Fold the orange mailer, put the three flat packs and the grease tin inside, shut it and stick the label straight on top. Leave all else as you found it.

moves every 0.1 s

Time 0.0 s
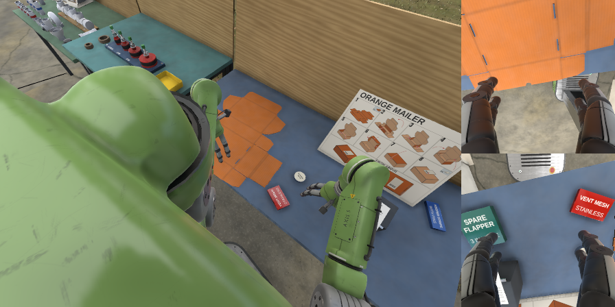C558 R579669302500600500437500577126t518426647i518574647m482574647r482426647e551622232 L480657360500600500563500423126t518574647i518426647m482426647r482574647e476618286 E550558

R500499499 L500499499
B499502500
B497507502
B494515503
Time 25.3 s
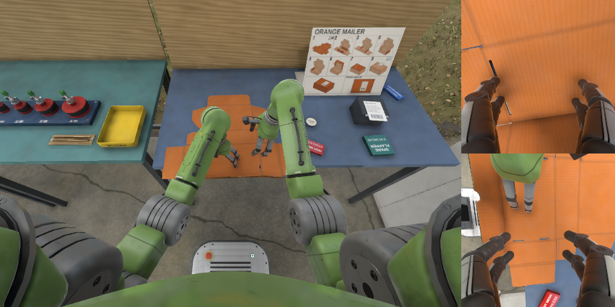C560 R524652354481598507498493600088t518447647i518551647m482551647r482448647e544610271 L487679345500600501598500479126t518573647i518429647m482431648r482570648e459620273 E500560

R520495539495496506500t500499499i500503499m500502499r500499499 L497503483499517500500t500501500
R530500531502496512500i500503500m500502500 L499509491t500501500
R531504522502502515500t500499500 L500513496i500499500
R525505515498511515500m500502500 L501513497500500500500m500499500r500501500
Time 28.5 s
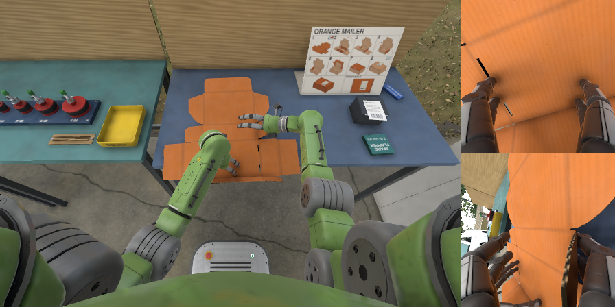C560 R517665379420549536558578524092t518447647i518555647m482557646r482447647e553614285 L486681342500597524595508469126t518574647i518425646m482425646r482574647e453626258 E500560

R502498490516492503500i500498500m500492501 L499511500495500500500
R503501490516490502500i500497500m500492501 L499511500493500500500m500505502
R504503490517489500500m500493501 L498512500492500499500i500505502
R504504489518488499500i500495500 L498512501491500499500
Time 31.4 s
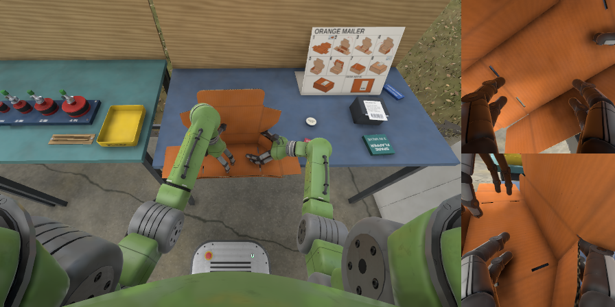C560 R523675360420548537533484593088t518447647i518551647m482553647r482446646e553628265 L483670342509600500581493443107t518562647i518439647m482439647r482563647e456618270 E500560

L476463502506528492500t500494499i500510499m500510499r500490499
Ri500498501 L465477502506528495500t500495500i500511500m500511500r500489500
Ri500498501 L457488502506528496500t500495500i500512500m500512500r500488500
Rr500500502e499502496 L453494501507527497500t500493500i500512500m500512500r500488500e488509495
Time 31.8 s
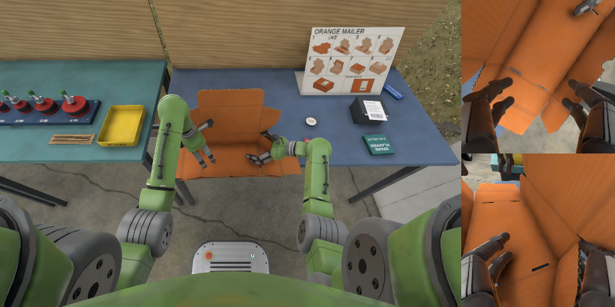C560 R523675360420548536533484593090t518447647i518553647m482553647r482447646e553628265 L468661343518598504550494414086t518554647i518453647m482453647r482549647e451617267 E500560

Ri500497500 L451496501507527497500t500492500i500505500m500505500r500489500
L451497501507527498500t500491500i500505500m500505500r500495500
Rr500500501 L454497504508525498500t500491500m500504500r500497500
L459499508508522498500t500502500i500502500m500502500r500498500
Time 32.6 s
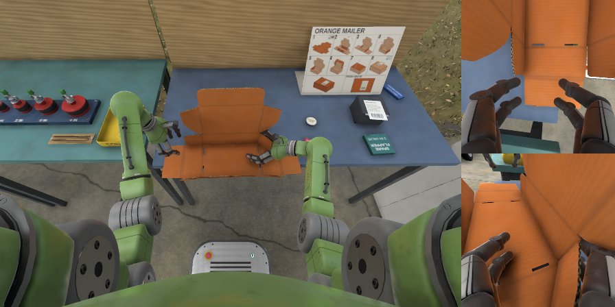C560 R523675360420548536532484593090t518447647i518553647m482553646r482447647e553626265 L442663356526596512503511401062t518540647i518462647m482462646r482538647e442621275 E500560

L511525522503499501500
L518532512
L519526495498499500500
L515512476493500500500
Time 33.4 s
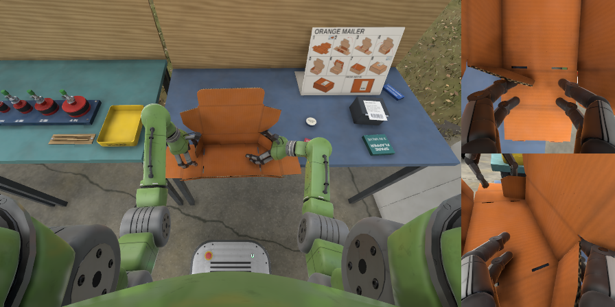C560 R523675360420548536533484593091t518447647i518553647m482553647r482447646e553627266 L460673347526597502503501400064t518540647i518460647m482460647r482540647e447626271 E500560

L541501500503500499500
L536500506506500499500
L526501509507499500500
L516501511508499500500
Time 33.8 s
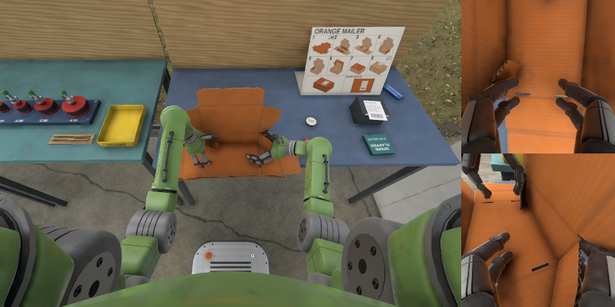C560 R523675360420548536532484593090t518447647i518553646m482553647r482447647e553627266 L474674350525596510504509401063t518540647i518461647m482460647r482540647e450628269 E500560

L499501502503500500500
L479499489495501500500
L465499485492501503500
Ri500497501 L459500490493500507500i500498500
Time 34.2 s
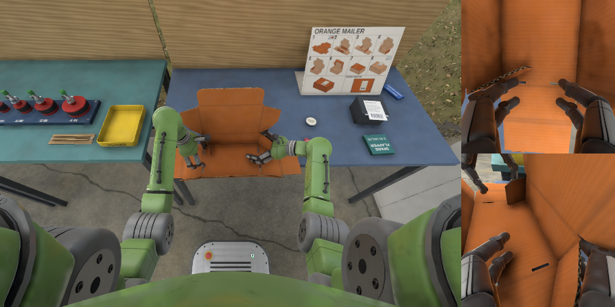C560 R523675360420548536532484593090t518447647i518553646m482553647r482447647e553627266 L464673346523597505503505400063t518540647i518461647m482460647r482540647e449627268 E500560

L457502495494500509500i500499500
Ri500497501 L456503497494500510500
L457505497495501512500
Rr500499501 L459506496495501513500
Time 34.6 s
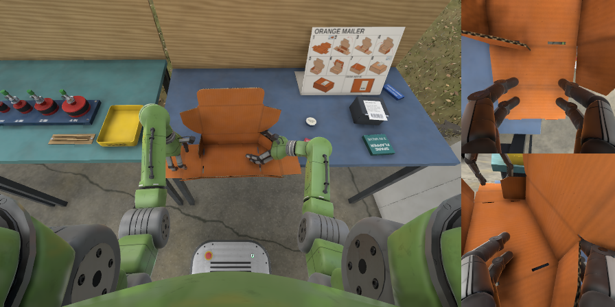C560 R523675360420548536532484593091t518447647i518553647m482553647r482447647e553627266 L446675345508600498502498400064t518540647i518460647m482460647r482540647e447625270 E500560

Rr500499500 L469506487495500511500
L484505474496500508500e502506482
L496505463497500507500e504508469
L502504459497500506500e505506464
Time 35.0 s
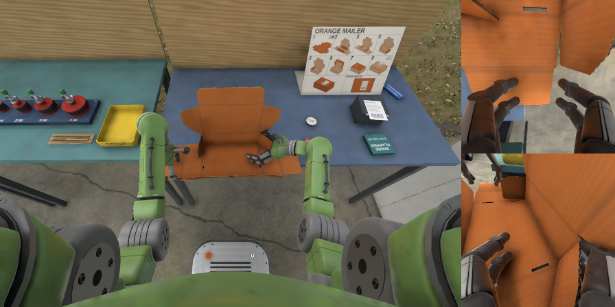C560 R523675360420548536533484593091t518447647i518553647m482553647r482447646e553627265 L439677332496600493503493400064t518540647i518460647m482460647r482540647e447627263 E500560

L513504469498500501500e504502472
L526505486498500496500e503500487
L525504508500500493500
Rr500499501 L513502528502500492500
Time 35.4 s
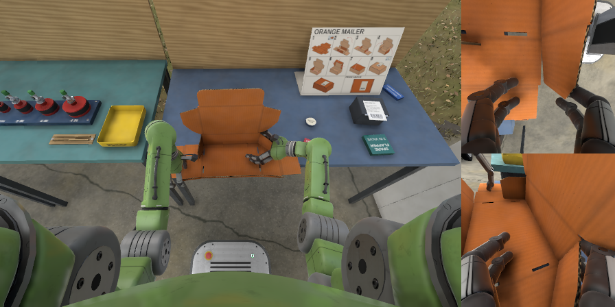C560 R523676360420548536533484593091t518447647i518553647m482553647r482447646e553627266 L448679330502600493502493400064t518540647i518460647m482460647r482540647e448628258 E500560

L506500538504499492500
Ri500496500 L507499539505499492500
L515499534505500492500
L523499528504500492500
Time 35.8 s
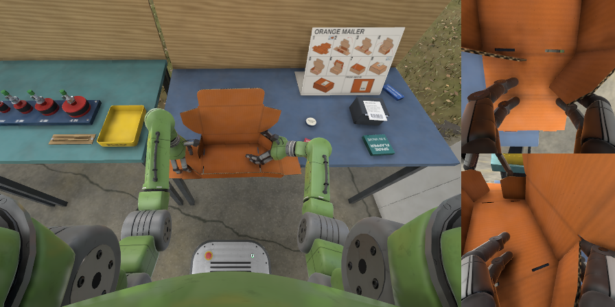C560 R523676360420548536533484593090t518447647i518553646m482553647r482447646e553627266 L453679345514599498502498400065t518541647i518460647m482460647r482540647e448627269 E500560

L531498520503500494500
L537497511
L529498505
L514499502
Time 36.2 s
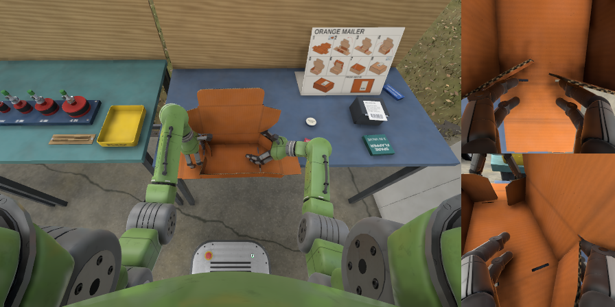C560 R523676360420548536533484593090t518447647i518553646m482553647r482447646e553627266 L465678350517599500502500400064t518540647i518460647m482460647r482540647e450626274 E500560

Rr500499502
hold
Ri500497501
hold
Rr500499501 L497499500500500498500t500502500i500496500m500497500r500503500
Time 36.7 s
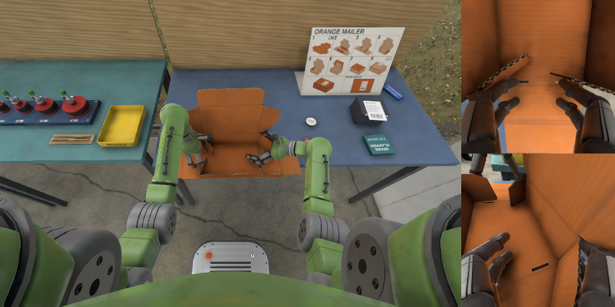C560 R523675360420548536532484593091t518447647i518553647m482553647r482447647e553627266 L466678350517598500502500400064t518540647i518461647m482460647r482540647e450626274 E500560

L480490497498504490500t501509500i500489500m500491500r500509500
L462482493497509482500t501516499i500482499m500486500r500514500
L454484488505515480500t500521498i500482499m500483500r500517500e478498496
Re498506494 L456490485515519481500t500518500i500484500m500483500r500518500e481509484
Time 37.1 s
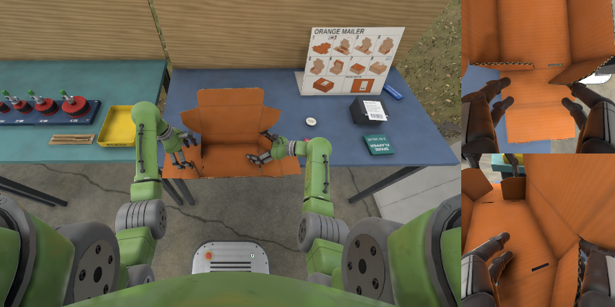C560 R523675360420548536532484593090t518447647i518553647m482553647r482447647e553627266 L453671347537593498490502401095t519556646i518445646m482447647r482553647e443624273 E500560

L459495482522521483500t499515501i500485500m500482500r500518500
L461498481525522485500t500510501i500486500m500485499r500515499
Rr500499500 L462502481527522486500
L462506481527522488500t500504500m500496500
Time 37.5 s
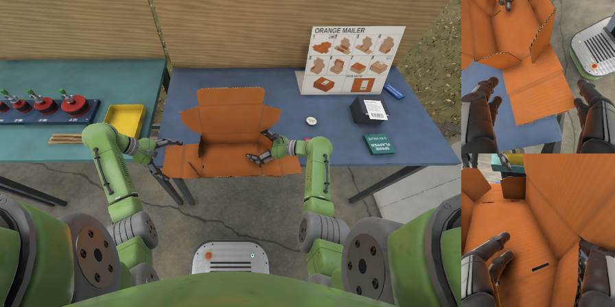C560 R523674360420548536532484593091t518447647i518553647m482553647r482447647e553626266 L437669340560579514465542416126t519572647i518426646m482427646r482573646e438628265 E500560

L463517480526520493500t500502500r500501500
L465527479525517498500
L467534479524516501500
Ri500496500 L468536478524515502500
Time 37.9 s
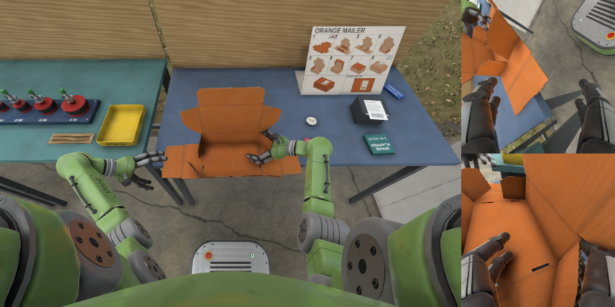C560 R523674360420548536533484593091t518447647i518553647m482553647r482447646e553626266 L422678331571567524450571450126t519574647i518426646m482426647r482574646e433633262 E500560

L473539478521510502500
L480542479517505502500
L492545479509496502500
L504546481503488501500
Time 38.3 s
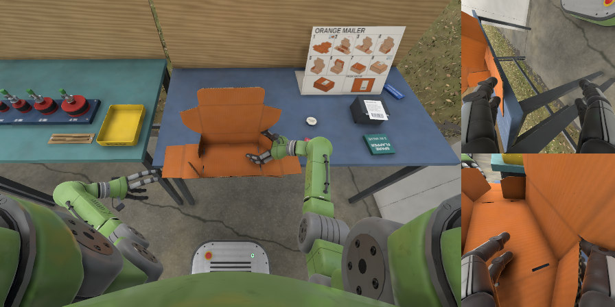C560 R523674360420548536532484593090t518447647i518553646m482553647r482447646e553626265 L413696322572560535447580473126t519574647i518426646m482426647r482574646e430639259 E500560

L516537489500485501500
Rm500499499 L524525499498485502500
Ri500496501 L530512508498487502500
Rr500498501 L532503513499488502500
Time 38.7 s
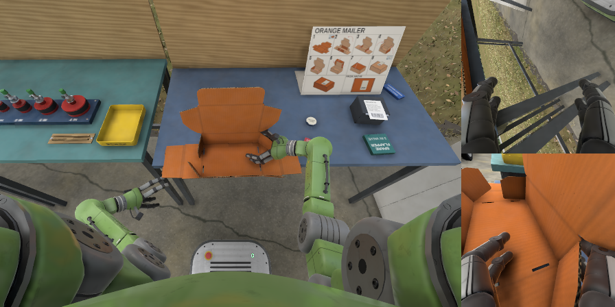C560 R523674360420548536533484593090t518447647i518553646m482553646r482447646e553626266 L422707321563560549453580463126t519574647i518426646m482426647r482574646e442643251 E500560

L521500510
L509500504500497500500
hold
Rm500500501
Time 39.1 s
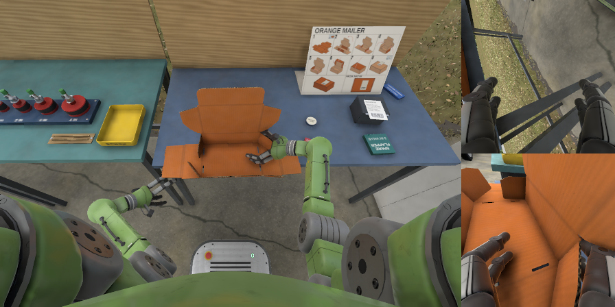C560 R523674360420548536533484593090t518447647i518553647m482553646r482447646e553626266 L427707324559561553454579459126t519574647i518426646m482426647r482574646e448643247 E500560

hold
hold
L501501501
L501502502
Rr500498502
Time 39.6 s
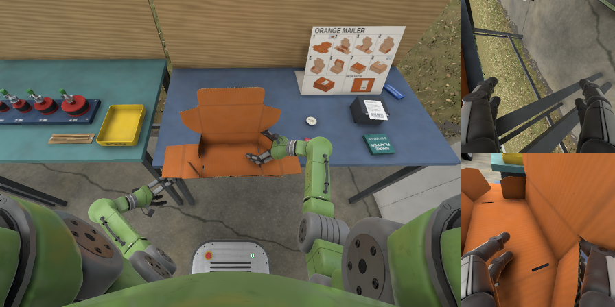C560 R523674360420548536533484593090t518447647i518553647m482553647r482447646e553626266 L427707324559561553455579459126t519574647i518426646m482426647r482574646e448643247 E500560

hold
hold
Rr500498501
L500492502500502500500t500495500i500505500m500505500r500495500
L500474505500507499500r500494500
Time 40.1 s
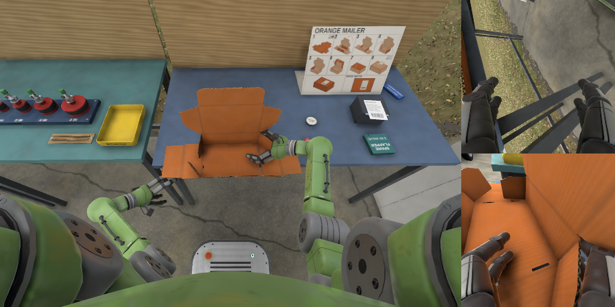C560 R523674360420548536532484593090t518447647i518553647m482553647r482447647e553626266 L427705324560561551454579460126t519571647i518429647m482429647r482571647e448643247 E500560

L500459507500511499500t500495500i500505500m500504500r500495500
R499512496r500497500 L500453508501513499500t500497500i500505500m500504500r500495500
L503455509501515498500t500497500i500505500m500504500r500495500
L509461511501517497500t500497500i500504500r500495500
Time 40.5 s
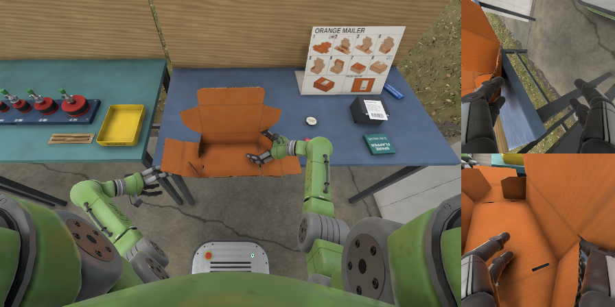C560 R523674360420548536533484593091t518447647i518554647m482553647r482447647e553626266 L429686327570560539448580471113t519566647i518438647m482435647r482564647e443640252 E500560

Rr500497500 L515467512501518497500t500497500i500503499m500503499r500495500
R499511495 L518470512501519497500t500497500i500503499m500503499r500495500
L520472511500518497500t500497500i500502499m500504500r500495500
R499511495i500494501 L523475509500515498500t500496499i500503499m500505500r500495500
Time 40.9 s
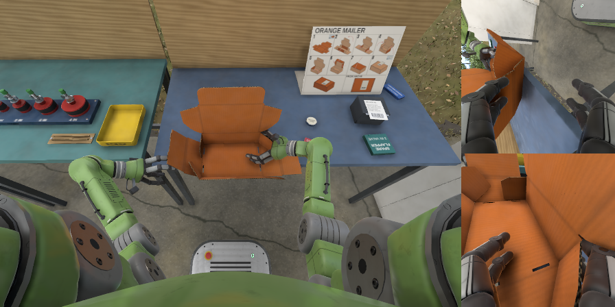C560 R523674359420548536533484593092t518447647i518555646m482553647r482448646e553626265 L437673331580557520445582486101t519562647i518445647m482439647r482558647e437636259 E500560

L525477507500513499500t500496500i500504500m500505500r500495500
Ri500493501 L526480506499512499500t500496500i500504500m500505500r500495500
R499511495r500496501 L528482506499511499500t500496500i500505500m500505500r500495500
L529486505500508500500t500496500m500505500r500495500e506490503
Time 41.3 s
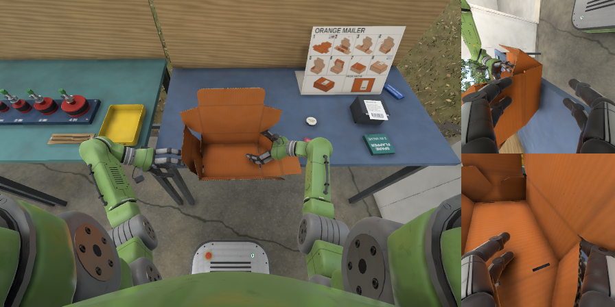C560 R523674359420548537533484593091t518447647i518554647m482553647r482448647e553626265 L448665333582557506444582495090t519557647i518451647m482447647r482552647e437631264 E500560

Re498505494 L530490503500505502500t500496500i500505500m500505500r500495500e509493498
Rm500499499r500495500 L530492502500503502500t500496500i500505500m500505500r500495500e510498496
Ri500494500r500495500 L529495503500502501500t500495500i500505500m500505500r500495500e508503496
Rr500494500e498504495 L525499503500502501500t500495500i500505500m500505500r500495500e507505497
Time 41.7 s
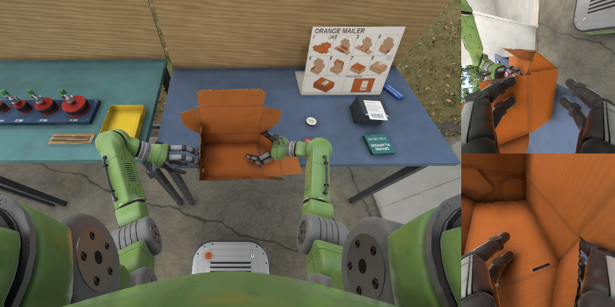C560 R523675359420548537533484593090t518447647i518552646m482553646r482448647e553627265 L460662334581559502441581498079t519551647i518456647m482454646r482546646e441630263 E500560

L521502504t500495500i500505500m500505500r500495500
Rm500499500 L519504504t500495500i500505500m500505500r500495500
Ri500495501r500493500 L517506504500499501500t500496500i500505500m500505500r500495500
L514508504500499504500t500496500i500505500m500505500r500495500
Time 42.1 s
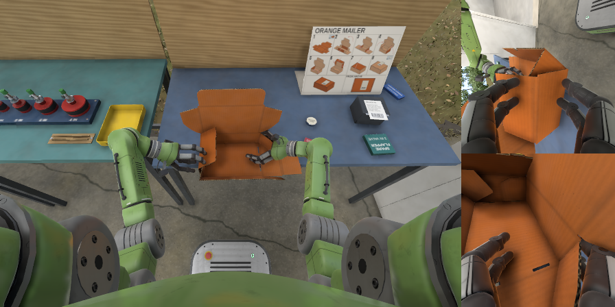C560 R523674359420548537533484593090t518447647i518552646m482553646r482448647e553627265 L468664336580560502440580498067t519545647i518463646m482460646r482540646e443631262 E500560

Rm500499501 L512509503500500507500t500496500i500505501m500505500r500495500
Ri500495501 L510509503500500510500t500495500m500505500r500495500
Rr500492500 L509509503499499512500t500495500i500500501m500505500r500495500
Rm500498500 L507509502499499516500t500495500m500500501r500495500
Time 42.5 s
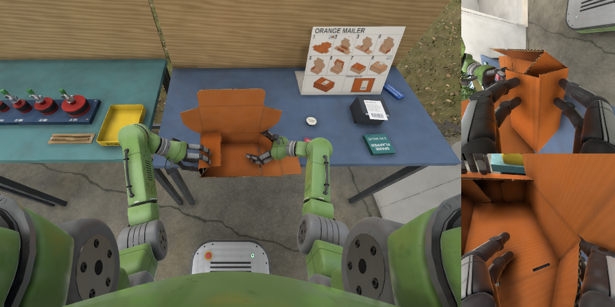C560 R523674360420548537533484593090t518447647i518553646m482554647r482448647e553627265 L471666337571570502430571498061t519539647i518463646m482463646r482535647e444632263 E500560

Ri500495501 L506509502499499520500t500495500r500495500
Rr500491500 L505509502499500523500t500495500i500500501r500495500
L504510502498500523500t500495500i500500501m500501500r500495500
L504512502498500523500t500495500i500501500m500501500r500501500
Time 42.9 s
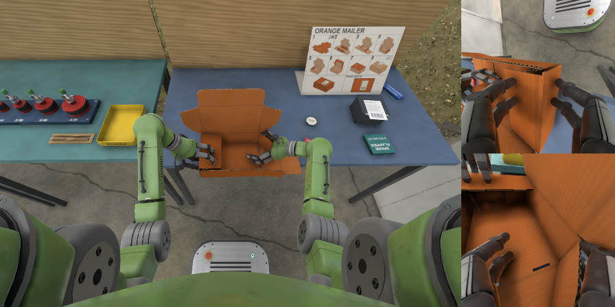C560 R523674360420548537533483593091t518447647i518553646m482553647r482449647e553627265 L472667339548587502413548498061t519533647i518456646m482456646r482530647e447631264 E500560

Rr500490499 L503514502498499523500t500495500i500501500m500501500
L502517501498499523500t500495500i500501501m500501501
L500521501497499522500t500495500i500502501m500502501
Rr500489499 L500524500497499521500t500495500i500503502m500503502
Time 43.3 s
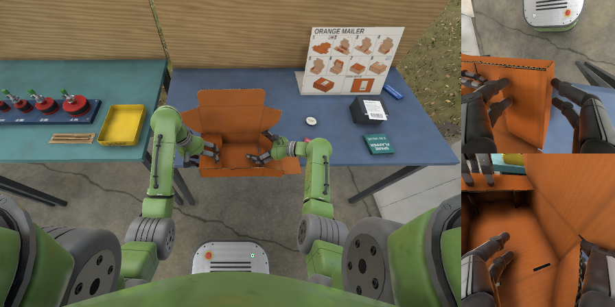C560 R523674361420548537533482593092t518447647i518555646m482554646r482449647e553627266 L472667341528596503404528499066t519527647i518446644m482446644r482532647e450630267 E500560

Ri500493501r500488499 L500526500496499521500t500495500i500505502m500505502
Rm500497501r500487499 L499528500496498521500t500495500i500506503m500506503
L498531499496498521500t500495500m500506503
Ri500492502m500496501r500486499 L497533499495497520500t500495500m500508504
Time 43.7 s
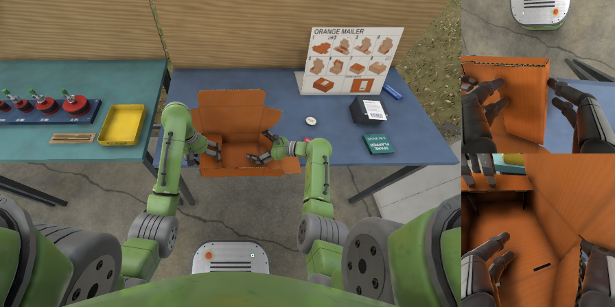C560 R523674361420547538533482593092t518447647i518555646m482554647r482450647e553627267 L471666342516599504401516500066t519521647i518439642m482440642r482532647e451629269 E500560

R501503504499500500500 L501503504499500499500t500494500i500509504m500509504
Ri500491501r500485498 Lt500497499i500515505m500515505r500496499
Lt500496498i500513503m500513503r500494499
Ri500497500m500501500
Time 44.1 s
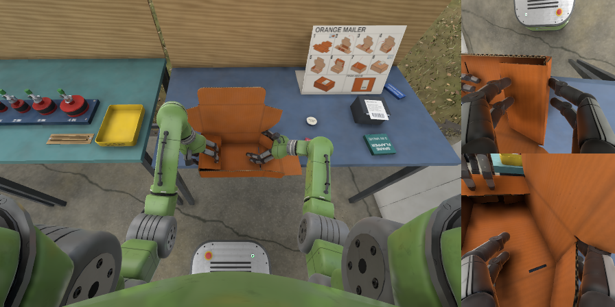C560 R524674360420547537534485593085t518447647i518547647m482551647r482441646e553626264 L471666340520598502402520500057t519522647i518450647m482451647r482528646e451628265 E500560

Ri500500499m500502499r500495499
Ri500501500r500496499 Lt500486495i500519499m500518499r500486496
Ri500502500m500502499r500498500 Lt500476490i500534495m500533495r500473490
Ri500502500r500499500 Lt500472487i500538492m500538491r500470487
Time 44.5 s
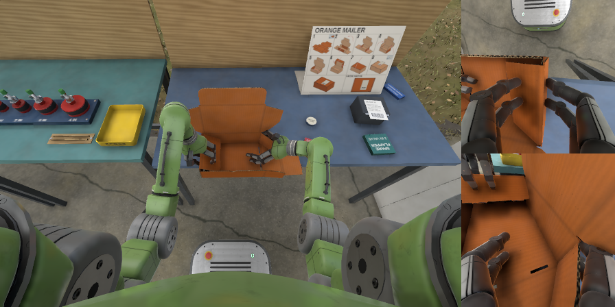C560 R524674360420547537534484593089t518447647i518551647m482553646r482441646e553627265 L471667340518598502402518500028t519515645i518470645m482472645r482515642e451628266 E500560

Ri500501500r500501500 Li500525494m500523494r500476489
Ri500499500r500501500 Lt499473488i500520493m500520493r500474488
Lt499477490r500478491
Ri500495501r500500501 Lt499480492i500516494r500481493
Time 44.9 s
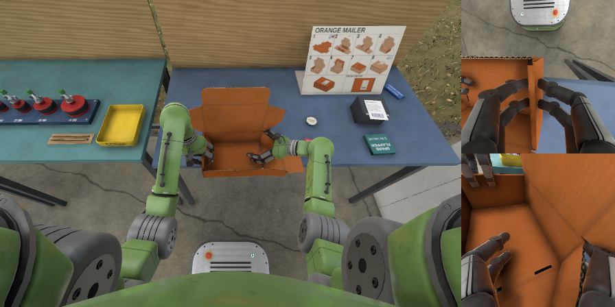C560 R524674360420547537534485593095t518447647i518557645m482555646r482444646e553626265 L471667340517599502401517500009t519504643i518479644m482481644r482506640e451629266 E500560

Ri500493502r500500501 Li500517493
R496505497502499498500i500492502m500498501r500501501 L503499501t500490495i500510497m500509497r500490496
R497507495503499497500i500491502 L503501501501500498500t500500499i500501500m500501500r500499499
R498509494503498497500i500490502m500497501r500502501 L502503501501500497500t500501499i500499500m500499500r500501499
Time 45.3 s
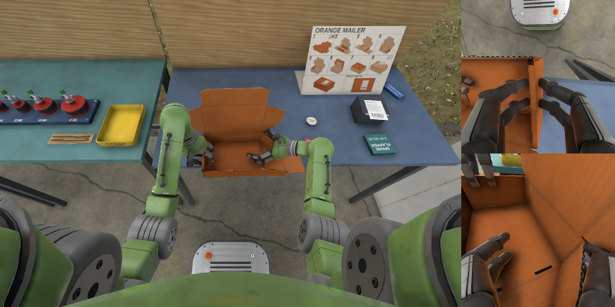C560 R524674360420547537534484593094t518447647i518557646m482555647r482445646e553627265 L471668340518598503402518500014t519508645i518478645m482479644r482509642e451629266 E500560

R499511492503498497500i500489502r500502501 L501504500501500497500t500501499r500501499
R500512492503498496500i500489502r500502501 L500504500500499498500t500499498i500499499m500499499r500499498
R501514491503497495500i500489502m500496500 L500504500t500500499i500498500m500498500r500500499
R501516491503497495500i500488502m500495500 Lt500501499i500498500m500498500r500501499
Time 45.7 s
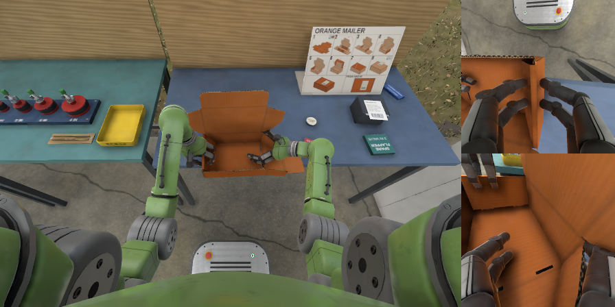C560 R525674360420547537533483593094t518447647i518557646m482556647r482447647e553627265 L471668341520598504402520500018t519509644i518475644m482476644r482510641e451630266 E500560

Ri500487502 L500503500500500500500i500498500m500498500
Ri500486502m500494500r500501500 L500505500500500501500
Ri500485502 L501507500499499504500t499500499
Ri500484502m500493501 L503508500499499506500t499499499i500501500m500501500
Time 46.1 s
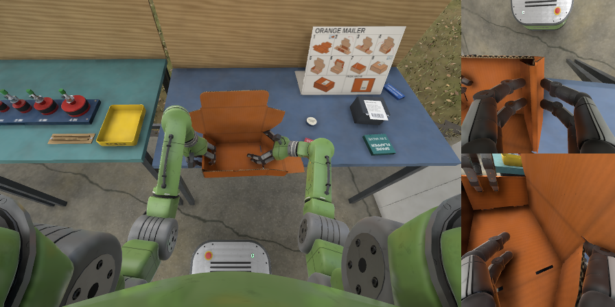C560 R525674359420547537533484593094t518447647i518557646m482555646r482447646e553627265 L472670341517598503401517499022t519510643i518473644m482474644r482511640e451630266 E500560

L504508500499499507500
Ri500483502m500493501 L504509500499499507500i500502500m500502500r500499500
Ri500483502m500492501 L504510500498498507500t500498500r500498500
Ri500482502 L504510500498498507500t500497500i500502500m500503500
